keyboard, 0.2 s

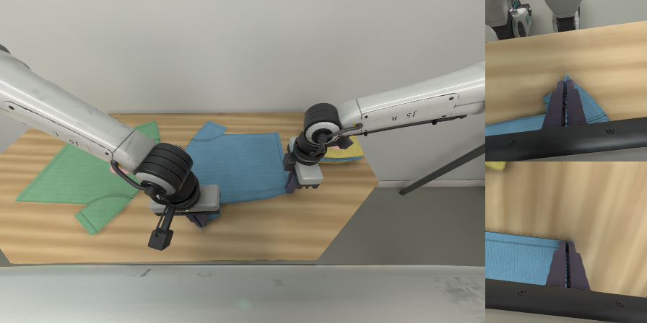R 150 466 233, 0 100 -2, 3 -2 -100, 3. L -113 458 128, 0 100 -1, -100 0 -4, 4. Base. Head 0 54. Camera 1262, 0 81 59, 100 0 0

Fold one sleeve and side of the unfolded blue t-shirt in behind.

R> r4 w3 k1 x1 L> r17 w9 k1 x1
